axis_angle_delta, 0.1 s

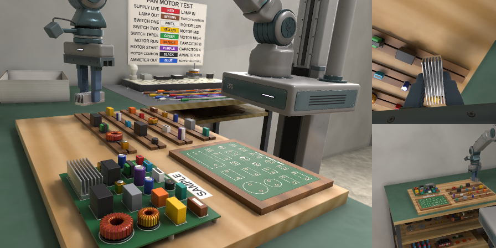R 678 81 85, 0 -1 -100, 60 -80 0, 25. Camera 784 785 216, -45 -86 -26, -89 45 6

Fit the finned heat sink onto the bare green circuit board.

position: -1.9 4.6 0.6; rotation: 0.00 0.00 1.00 8.9; gripper: 0.0
